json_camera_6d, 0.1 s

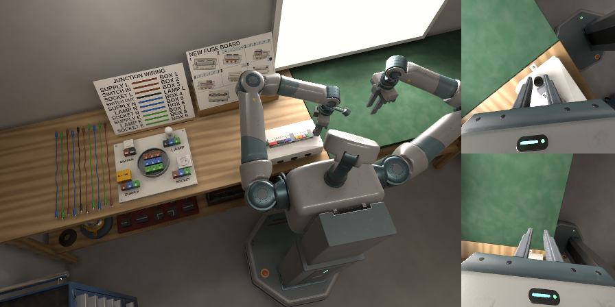R 634 -204 1437, 3 47 88, 25 85 -46, 30. L 415 -110 1528, 3 47 88, -26 86 -45, 30. Base. Camera 1408, -3 -47 -88
{"right": {"position": [0.634, -0.204, 1.437], "rotation": [0.968, -0.234, 0.088, 0.248, 0.852, -0.461], "gripper": 0.030}, "left": {"position": [0.415, -0.110, 1.528], "rotation": [0.965, 0.217, -0.147, -0.260, 0.856, -0.446], "gripper": 0.030}, "base": [0.000, 0.000, 0.000]}

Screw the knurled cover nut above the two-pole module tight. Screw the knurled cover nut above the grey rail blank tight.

{"right": {"position": [0.634, -0.204, 1.437], "rotation": [0.968, -0.235, 0.087, 0.248, 0.852, -0.460], "gripper": 0.030}, "left": {"position": [0.396, -0.118, 1.506], "rotation": [0.975, 0.187, -0.121, -0.222, 0.855, -0.468], "gripper": 0.030}, "base": [0.000, 0.000, 0.000]}
